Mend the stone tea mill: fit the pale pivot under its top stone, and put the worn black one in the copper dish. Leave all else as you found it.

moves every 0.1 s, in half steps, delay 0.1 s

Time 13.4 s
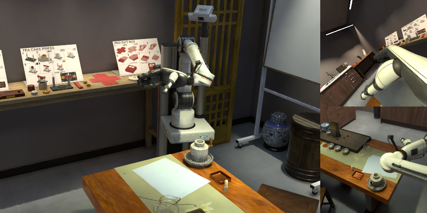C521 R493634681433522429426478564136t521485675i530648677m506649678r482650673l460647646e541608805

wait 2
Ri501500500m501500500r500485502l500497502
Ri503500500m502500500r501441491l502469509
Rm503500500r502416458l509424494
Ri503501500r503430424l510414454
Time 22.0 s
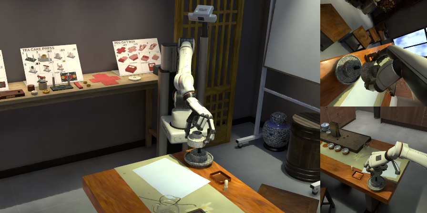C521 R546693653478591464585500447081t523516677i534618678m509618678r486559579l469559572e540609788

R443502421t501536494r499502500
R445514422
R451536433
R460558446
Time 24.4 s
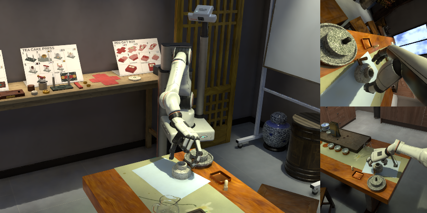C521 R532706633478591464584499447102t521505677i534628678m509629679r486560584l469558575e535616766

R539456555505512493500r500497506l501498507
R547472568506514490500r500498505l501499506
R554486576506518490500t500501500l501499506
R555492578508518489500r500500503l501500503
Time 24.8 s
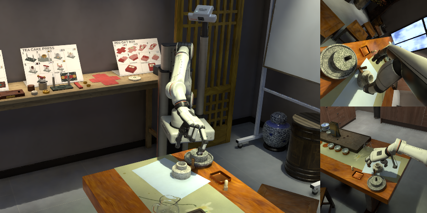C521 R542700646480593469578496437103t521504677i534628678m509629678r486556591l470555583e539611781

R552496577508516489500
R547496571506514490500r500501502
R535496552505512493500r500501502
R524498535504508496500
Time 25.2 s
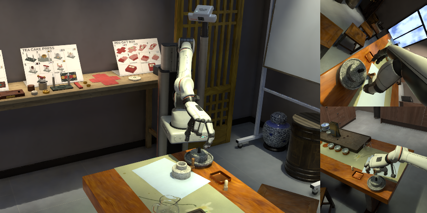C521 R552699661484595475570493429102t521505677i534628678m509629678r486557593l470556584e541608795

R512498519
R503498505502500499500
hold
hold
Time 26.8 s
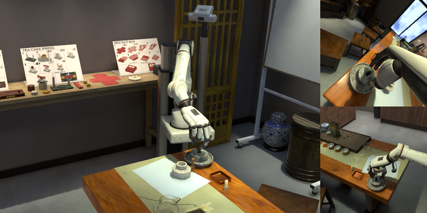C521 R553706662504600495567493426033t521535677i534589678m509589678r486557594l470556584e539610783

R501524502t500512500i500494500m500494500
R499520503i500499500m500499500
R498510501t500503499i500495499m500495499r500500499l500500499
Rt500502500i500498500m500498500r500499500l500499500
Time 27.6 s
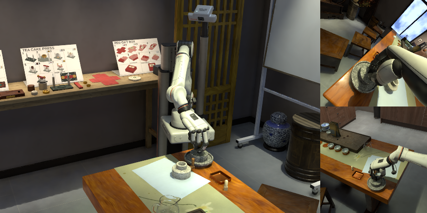C521 R553710663505600495567493426009t522551676i533581678m509581677r486557593l470555584e539611781

Rt500503501m500496501r500500501
Rt500505500m500495500
R501500502t500503499m500499499
Rt500506498i499496499m500497498r500500498l500501499
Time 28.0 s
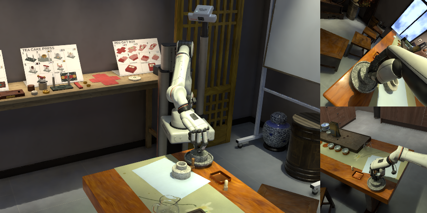C521 R553710663505600495567493426005t522552677i534579679m509578679r486557594l470555584e539611781

Rt500508497i499495498r500500496l501500496
Rr500500496
Rm500496498r500500496l501501496
Rr500500496l501501496
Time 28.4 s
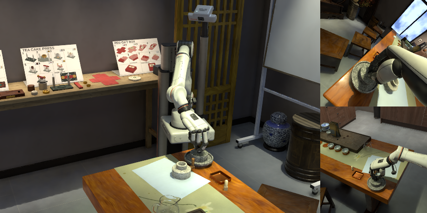C521 R553710663505600495567493426004t521553677i534578678m509579678r486557589l470555580e539611781

hold
Rt501508498r500501496l500501497
Rr500501496l500501497
R498494501
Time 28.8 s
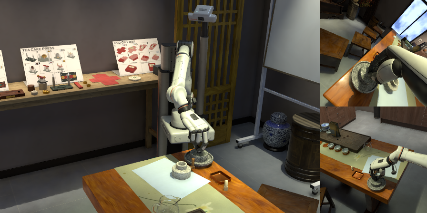C521 R553710663505600495567493426004t521552677i534578678m509578678r486557584l470557576e539611781

R498476501r499501497l500501497
R502458499
R507446487500502500500
R516444474r500502499l500501499
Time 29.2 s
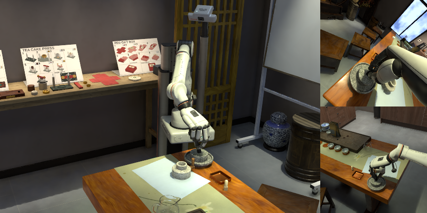C521 R554703662505600495567493426004t521553677i534578678m509578678r486558582l469558573e539610783

R529458450500506500500
R538476429500508500500
R546492417500510500500i499495499r499502499
R549498411500512500500t501509497m500495498
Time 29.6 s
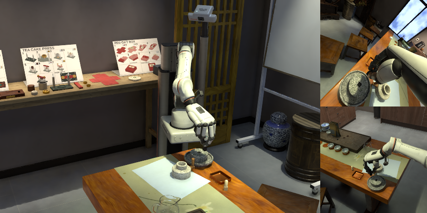C521 R561697648504600496563494422004t522553677i534578678m509578678r486560581l469559573e540613773

R551506410497512499500t501510497i499494498
R552518411496512500500t501511497m500494498r500501499
R545538424496510500500
R535554440495508498500
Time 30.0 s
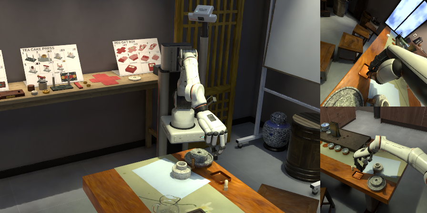C521 R572701629503600496556495417003t522553677i534577678m509578678r486561580l469559573e543620757

R520554463r500500499
R508542485
R499524498
Rt501509497i498496498m499495497
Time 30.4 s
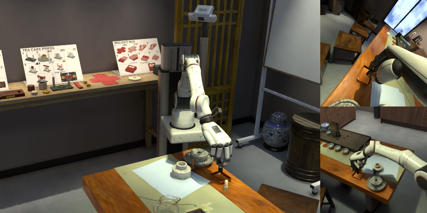C521 R575710624504600495555493417003t522553677i534577678m509578678r486561580l469559572e545624752

Rt501507498i499496499m499496498
hold
R500502500i499496499
R502518499
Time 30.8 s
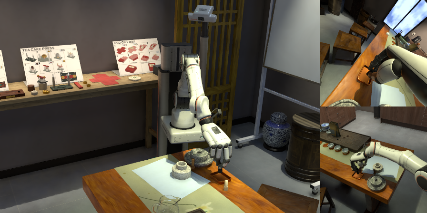C521 R575711624504600494555493416003t522553677i534577678m509578678r486561580l469559572e544624752

R502536499
R502538499
R500526500
R499514503
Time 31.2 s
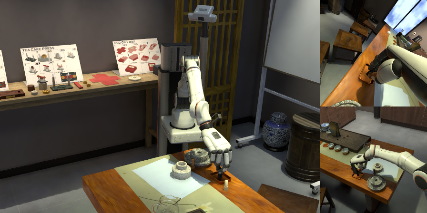C521 R575718623504600494555493417003t522553677i534577678m508578678r486561580l469559572e545625750

hold
Rt501509497i499495498m500496498
Rt501510497m500495498
R498498501
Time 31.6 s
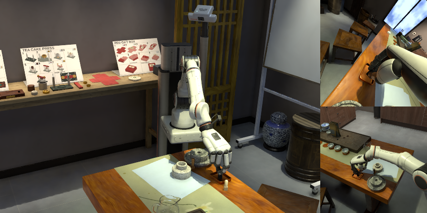C521 R575718623504600494555492417003t522553676i534577678m509578678r486561580l469559572e545625750

Ri498495498
hold
R501498502
Rt500509498
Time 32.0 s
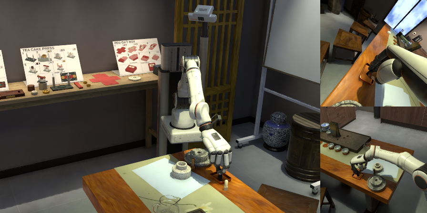C521 R575718623504600494555493417003t522553676i534577678m509578678r486561580l469559572e545625750

Rt500504499i500498499m500498499
Rt500499500i500501500m500501500
hold
Rt500498500i500502500m500502500
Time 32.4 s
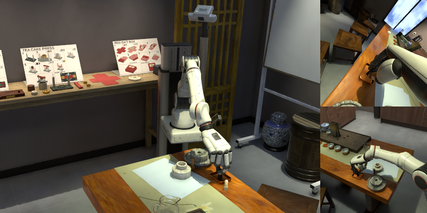C521 R575718623504600494555493417006t522552677i534579678m509579678r486561580l469559572e545625750

Rt500498500i500502500m500503500
Rt500496500i500505500m500505500r500500501l500500501
Rt500490500i500512500m500511500r500500504l500500504
Rt500488500i500513500m500512500r500497508l500498505
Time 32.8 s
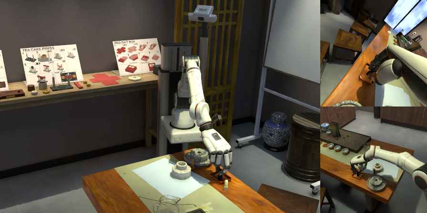C521 R575718623504600494555493417017t522547677i534585678m509585678r486561581l469559574e545625750

Rt500492500r500498505l501497508
Rr500497508l501499505
Rr500498507l500501504
Rr500498505l501500502
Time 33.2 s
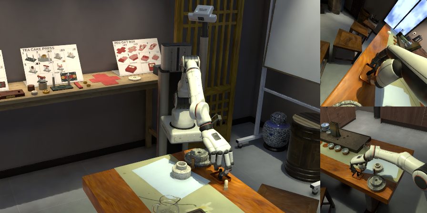C521 R575718623504600494555493417034t522539677i534594678m509594678r486557591l469557581e545625750

R499482503r500500503
R499460503l501499501
R501434497501500502500l500499502
R502420490500500504500
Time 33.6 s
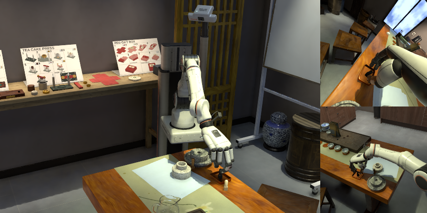C521 R575711623504600494555493417034t522539677i534594678m509594678r486557594l470556583e545624751

R507426465492500511500
R515446436487500520500l501500501
R520486420486500525500
R520518419482502527500
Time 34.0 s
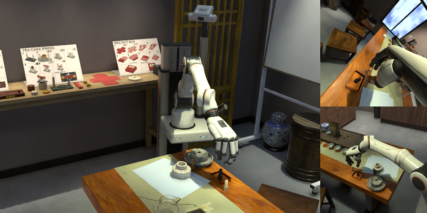C521 R577699610491599487555494417034t522539677i534594678m509594678r486557594l470556585e548629745

R513538442485502519500
R508540471491500509500
R500526491
hold
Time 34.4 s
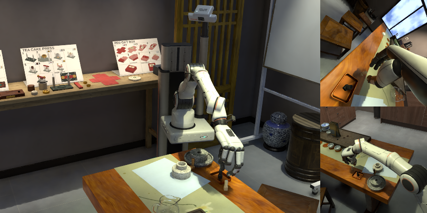C521 R578707602482597482555494417034t522539677i534594678m509594678r486557594l470556585e551634740

hold
R499498503498500501500
hold
R500500500
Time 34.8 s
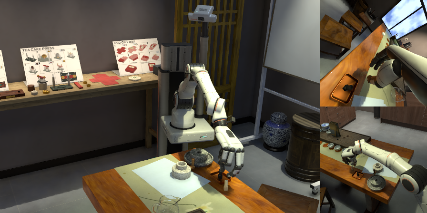C521 R578707602482596481555494417034t522539677i534594678m509594678r486557594l470556585e552634740

hold
Rt499502500i500498500m500498500
R498502501502500495500t499505500i500494500m500495500
R495506498506500490500t500505500m500495500
